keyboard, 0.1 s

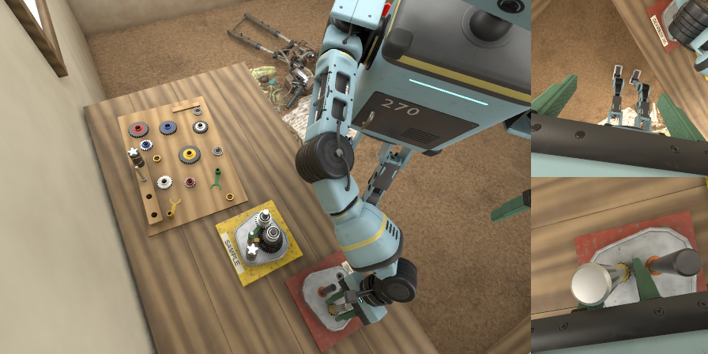R 256 801 48, -44 87 -23, -47 0 88, 35. L 517 443 161, 0 100 0, -94 0 34, 110. Base. Camera 1624, 8 88 47, 100 -9 0

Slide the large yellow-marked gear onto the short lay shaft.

R> r19 z5
